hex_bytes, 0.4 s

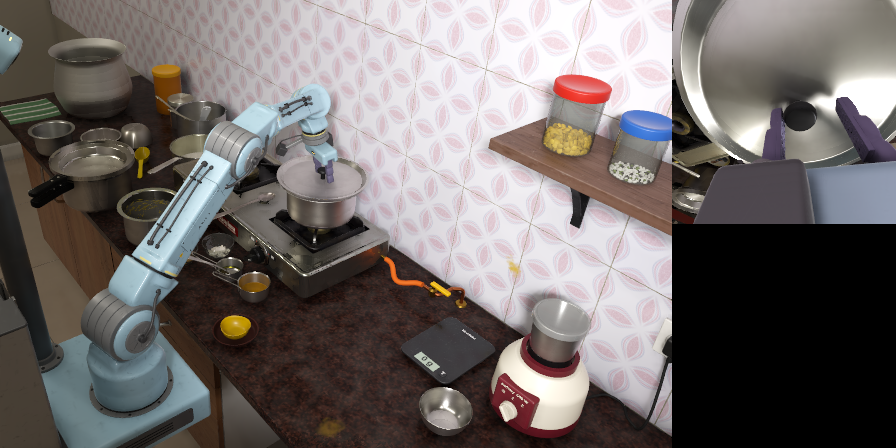R 1 796 1476, 16 98 9, 50 0 -87, 52. Base. Camera 1061, 3 55 84, 100 -6 0

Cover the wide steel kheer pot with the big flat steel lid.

7CD8106BA800800800476800800800
